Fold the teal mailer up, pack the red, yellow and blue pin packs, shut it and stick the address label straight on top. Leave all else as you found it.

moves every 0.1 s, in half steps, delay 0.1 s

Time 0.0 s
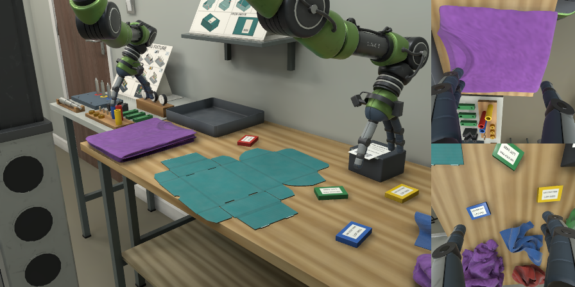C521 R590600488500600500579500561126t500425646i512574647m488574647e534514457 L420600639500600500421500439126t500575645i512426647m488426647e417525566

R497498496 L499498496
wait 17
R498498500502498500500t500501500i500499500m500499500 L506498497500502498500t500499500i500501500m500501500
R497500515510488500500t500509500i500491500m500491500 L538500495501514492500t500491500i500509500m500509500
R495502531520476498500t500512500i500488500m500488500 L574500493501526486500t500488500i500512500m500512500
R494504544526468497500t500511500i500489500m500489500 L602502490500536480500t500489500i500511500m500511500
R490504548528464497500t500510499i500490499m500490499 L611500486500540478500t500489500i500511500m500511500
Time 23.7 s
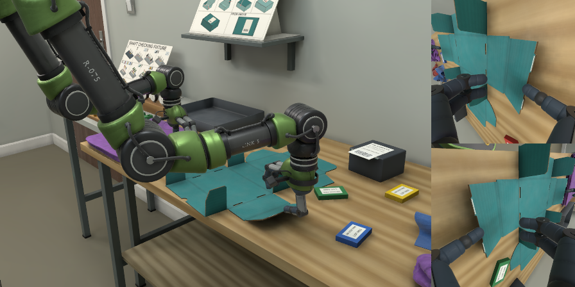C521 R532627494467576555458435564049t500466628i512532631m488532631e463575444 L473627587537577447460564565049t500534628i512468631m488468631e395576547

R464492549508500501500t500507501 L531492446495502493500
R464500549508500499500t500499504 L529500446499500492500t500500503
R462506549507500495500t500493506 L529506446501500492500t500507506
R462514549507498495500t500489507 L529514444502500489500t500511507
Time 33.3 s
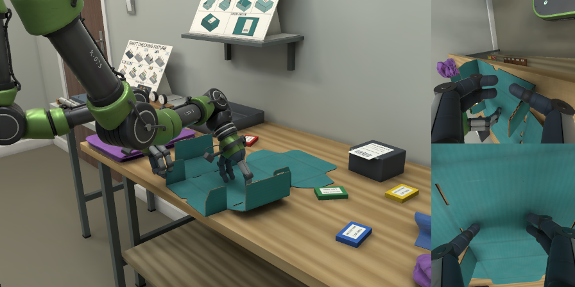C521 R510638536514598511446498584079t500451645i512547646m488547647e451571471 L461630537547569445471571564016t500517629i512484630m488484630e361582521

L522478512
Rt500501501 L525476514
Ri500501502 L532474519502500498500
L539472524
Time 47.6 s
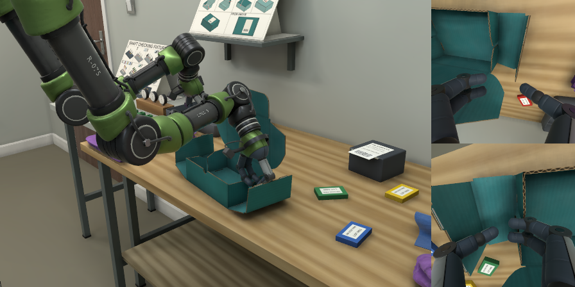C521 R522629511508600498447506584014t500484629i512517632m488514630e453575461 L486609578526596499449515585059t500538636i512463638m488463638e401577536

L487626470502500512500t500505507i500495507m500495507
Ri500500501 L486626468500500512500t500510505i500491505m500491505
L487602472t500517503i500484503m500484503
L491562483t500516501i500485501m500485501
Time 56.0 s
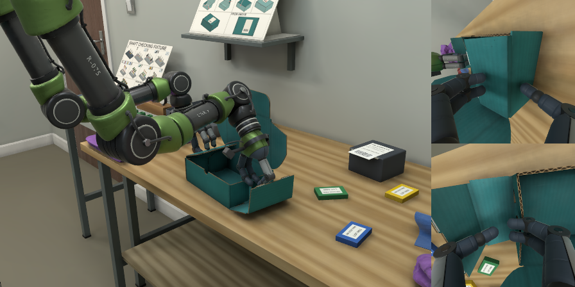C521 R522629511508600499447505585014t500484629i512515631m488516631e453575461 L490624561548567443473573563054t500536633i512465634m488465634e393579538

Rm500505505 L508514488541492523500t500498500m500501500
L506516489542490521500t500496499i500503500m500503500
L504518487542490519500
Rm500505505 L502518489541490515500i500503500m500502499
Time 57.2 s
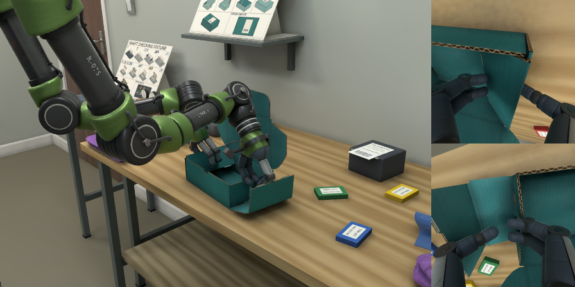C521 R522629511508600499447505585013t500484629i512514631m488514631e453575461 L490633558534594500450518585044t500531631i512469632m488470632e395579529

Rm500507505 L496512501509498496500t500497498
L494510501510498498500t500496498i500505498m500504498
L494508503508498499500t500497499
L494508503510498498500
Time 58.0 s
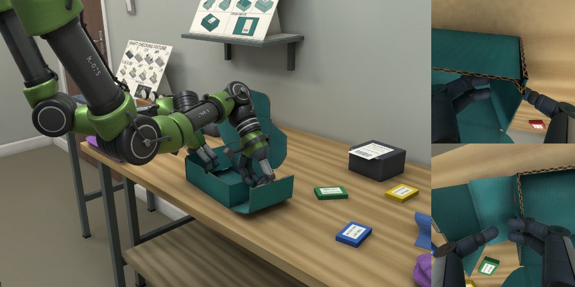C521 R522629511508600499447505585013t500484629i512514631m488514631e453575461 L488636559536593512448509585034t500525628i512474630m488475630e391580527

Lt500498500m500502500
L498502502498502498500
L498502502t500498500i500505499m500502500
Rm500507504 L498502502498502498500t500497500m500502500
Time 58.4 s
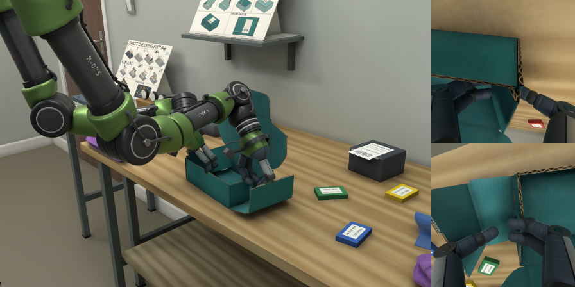C521 R522629511508600499447505585013t500484629i512514631m488514631e453575461 L488637560537592511449510585030t500523628i512474631m488477630e390580527

L499504504498500498500t500497499i500506498m500503499
L499504504498500498500t500497498i500507498m500503499
L497502505498500498500t500496498i500508498m500504499
L497502505498502498500
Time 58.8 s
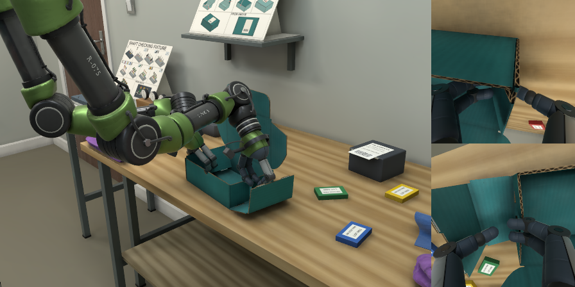C521 R522629511508600499447505585013t500484629i512514631m488515631e453575461 L487637560538592510449512585027t500520627i512475631m488479629e390581528

Rm500506505 L497502505498502498500t500497499i500508497m500505499
L497502505498502498500t500497499i500509497m500506498
Rm500505505 L497502505t500496499i500510497
L497502507498500498500t500496499m500507498
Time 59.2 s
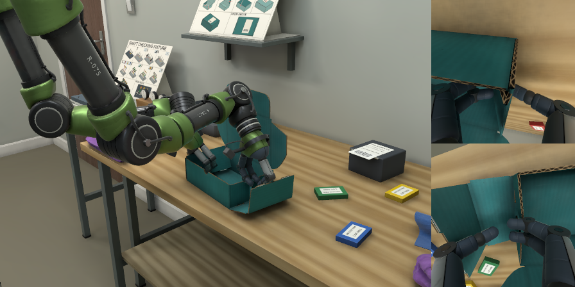C521 R522629511508600499447505585013t500484629i512514631m488516631e453575461 L487637560539592508450514586023t500518626i512476631m488479630e389581528

L495502507498500498500t500495499i500511496m500507497
Rm500505505 L495502507498502498500m500508497
Lt500495498i500512495m500509496
Rm500505505 L497502505m500510496
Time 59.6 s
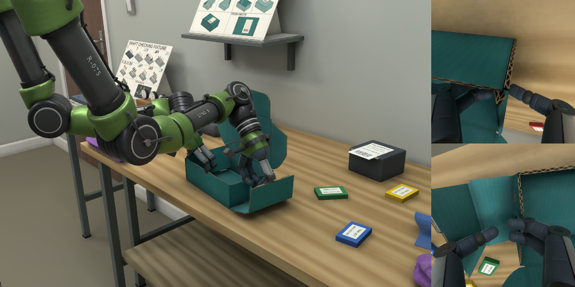C521 R522629511508600499447505585013t500484629i512514631m488515630e453575461 L487638560540591507451515586020t500516626i512477631m488480630e388581528

Li500513494
Lt500496498
Lt500495498m500510495
Lt500494498i500514494m500512495
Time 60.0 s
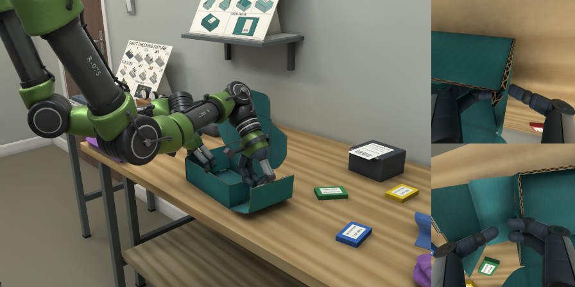C521 R522629511508600499447505585013t500484629i512514631m488514630e453575461 L487638560540591506451516586018t500515626i512478631m488481630e388581528

Lt500493497i500514493
Lt500493497i500514493m500512494
Lt500493497i500514493m500512494
Rm500506506 Lt500492497
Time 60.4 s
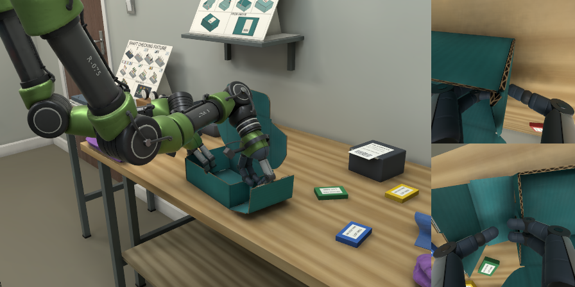C521 R522629511508600499447505585013t500484629i512514631m488514630e453575461 L487638561540591506451516586016t500514626i512480631m488482630e388581528

Lt500491497i500515492m500514493
Rm500507506 Lt500491496i500516492
hold
Ri500503502 Lt500491495i500516491m500515491
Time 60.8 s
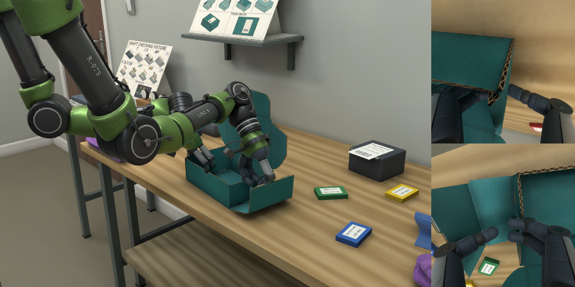C521 R522629511508600499447505585012t500484629i512514631m488513630e453575461 L487638561540591506451516586014t500513626i512481631m488483630e388581528

Rm500508506
hold
Ri500502502
R495514495m500508506
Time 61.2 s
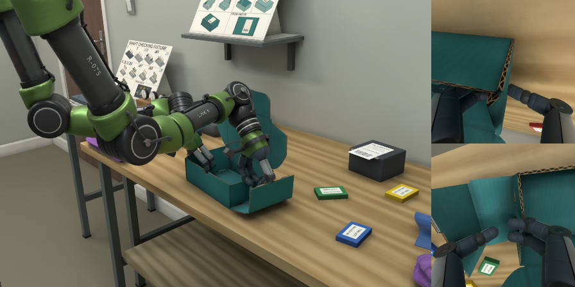C521 R522629511508600499447505585013t500484629i512515631m488514630e453575461 L487638561540591506451516586013t500513626i512482631m488484630e388581528

R495488495i500501502m500509506
R491466506500500502500
R480460534514498508500m500505503 Lt500492497
R468462562529496513500t500499500i500500499m500498497
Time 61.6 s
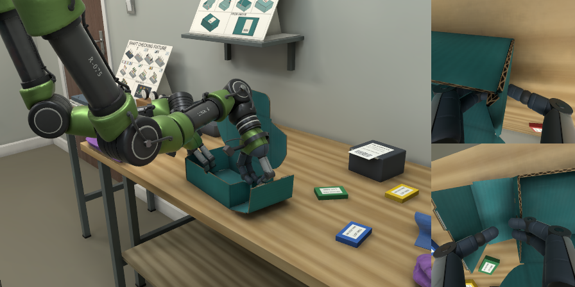C521 R522627511507600499447504585017t500484629i512517633m488521636e453575461 L487638561540592506451515586012t500512625i512483631m488485630e388581528

R459474578538494518500i500499498m500495495
R458480585540494521500t500498500i500501498m500496495
R459482589543494523500t500498500i500501499
R461482588543494523500t500497500i500503500m500501499
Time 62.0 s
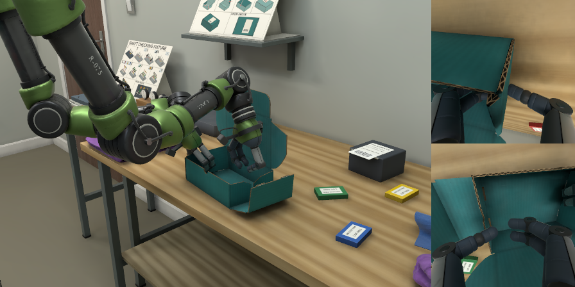C521 R514622527494597523445477581017t500483629i512517631m488517631e453574462 L487638561540591506451516586012t500513626i512483631m488485630e388581528

R461482588543494523500
R459484589545494523500t500496500i500504500m500504500
R459484587545494523500
R459484587545494523500t500495500i500505500m500505500
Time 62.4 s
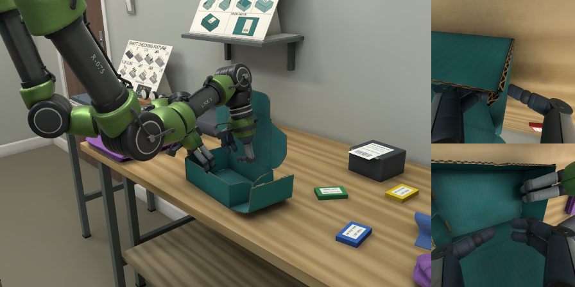C521 R507619544481586546447451569024t500479629i512520631m488520631e454573463 L487638561540591506451516586012t500513626i512483631m488485630e388581528

R459484589545494523500t500496500i500504500m500504500
R459484589544494521500t500495500i500505500m500505500
R459484589544494521500t500495500i500505500m500505500
R459486589543494523500t500495500i500505500m500505500
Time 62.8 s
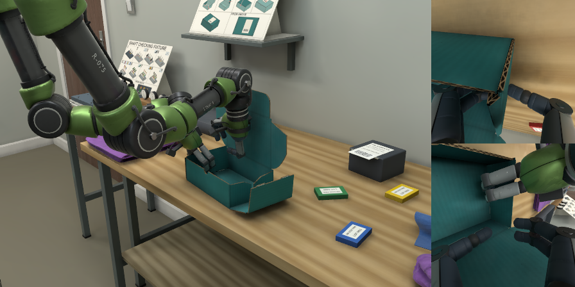C521 R501616558470571563452431554033t500474630i512525631m488525631e455573464 L487638561540591506451516586012t500513626i512483631m488485630e388581528

R459486589543494523500t500494500i500507500m500507500
R463488580540496519500t500495500i500505500
R475490553527498514500
hold
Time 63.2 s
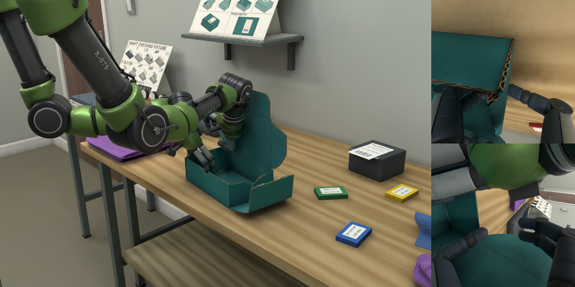C521 R493613574459548577461414533047t500467630i512532631m488532631e456571468 L487638561540591506451516586012t500513626i512484631m488485630e388581528

hold
R498500498502500500500 Lt500492498m500513491
hold
hold
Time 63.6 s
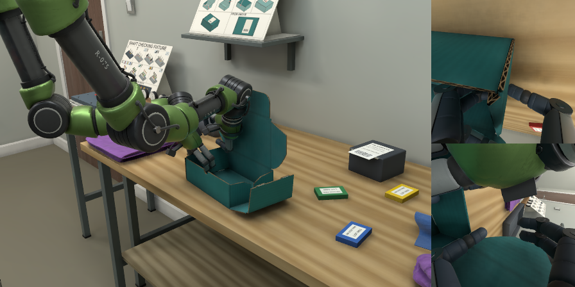C521 R493613575459546578462413531048t500467630i512532631m488532631e456571468 L487638561540591506451516586012t500513627i512484631m488485630e388581528

R500506498
R500516498
R498524498
R498528498
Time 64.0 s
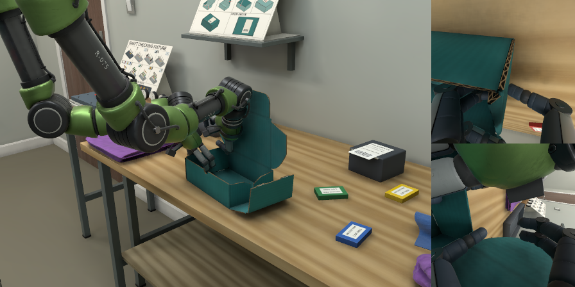C521 R493615575459546578462413531047t500468629i512532631m488532631e456571468 L487638561540591506451515586012t500513627i512484631m488485630e388581528

R498524498
hold
Rt500493503
Rt500490504
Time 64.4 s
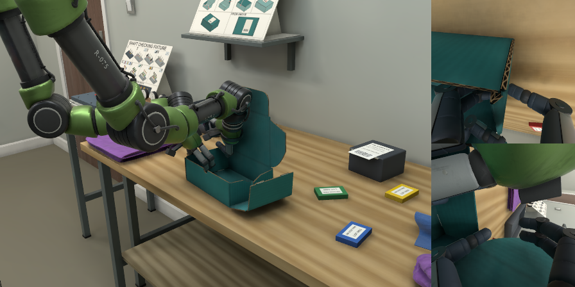C521 R493617575459547578461413531041t500474627i512532631m488532631e457571468 L487638561540591506451516586011t500513627i512485630m488486629e388581528

Rt500488504
Rt500487505
Rt500485505 Lt500494498i500508495m500508495
R496512499t500484505 L500502498t500499500i500502499m500502499
R496514499t500483505 Lt500501500i500499500m500499500
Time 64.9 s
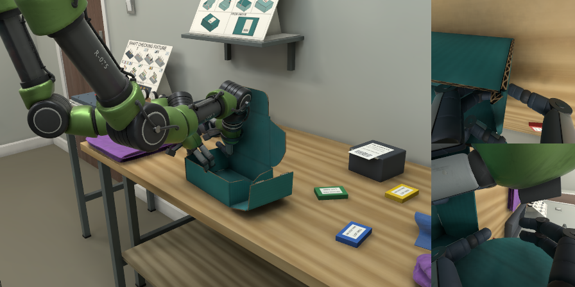C521 R493617575459547578461414531041t500473627i512532631m488532631e456571468 L487638561540591506451516586011t500513627i512485630m488486629e388581528

R496516499t500482505 Lt500501500i500499500m500499500
R496518499t500481505
Rt500479505 L500504500
Rt500478505 Lt500499500i500504498m500502499
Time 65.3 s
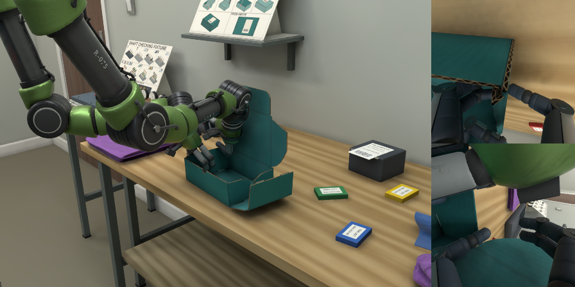C521 R493617575459547578461414531042t500473628i512532631m488532631e457570468 L487638561540591506451516586015t500515627i512483631m488485630e388581528

Rt500477505 Lt500492496i500509496m500507497
Rt500476504 L500502500t500486492i500513494m500511495
Rt500475504 Lt500486491m500511495
Rt500475504 Lt500487493i500511495m500510496
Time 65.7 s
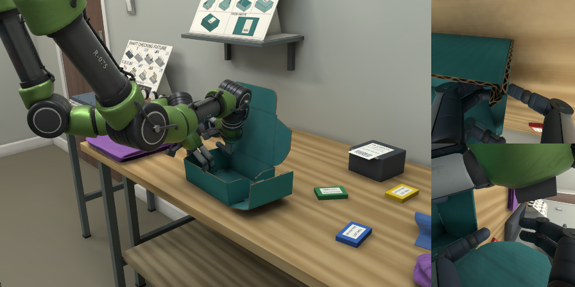C521 R493617575460547578460414532044t500471628i512532631m488532631e457570468 L487638561540591506451516586006t500511626i512488629m488489628e388581528

Rt500475504 Lt500489494i500510495m500509496
Rt500474504 Lm500510496
Lt500489494i500511494m500510495
Rt500474504 Lt500488493m500511494
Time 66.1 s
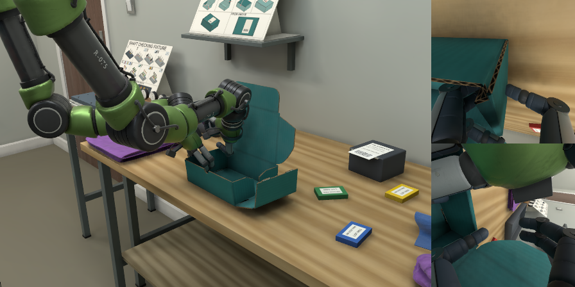C521 R493616575460548578460414532046t500469628i512532631m488532631e456570468 L487639561540591506451516586003t500510626i512489630m488490629e388581528

Rt500474504
Rt500474504
R498524498
R499526496 L500500500
R501528494 L500502500
